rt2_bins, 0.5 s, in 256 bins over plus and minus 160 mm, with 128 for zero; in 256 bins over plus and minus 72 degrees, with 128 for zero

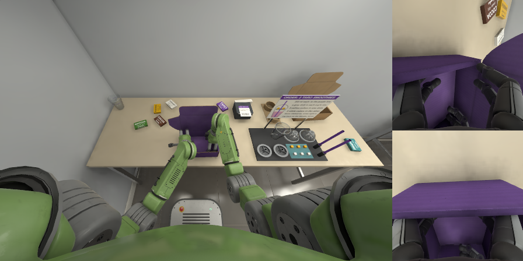R 489 -89 20, 0 12 -99, -100 -1 0, 67, tips 18 -42 146, 18 41 146, -18 43 147, -18 -43 147. L 507 75 63, 66 12 -74, 74 7 67, 66, tips 18 43 146, 18 -39 146, -18 -43 146, -18 42 146. Base. Head 0 57. Camera 96 0 789, 55 0 -84, 0 -100 0

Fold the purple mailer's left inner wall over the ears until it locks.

0 127 128 128 128 128 128 128 128 127 129 128 129 128 128 128 128 128 128 128 125 128 111 127 139 130 126 128 128 128 128 124 129 128 128 128 128 128 128 128 128 128 128 128
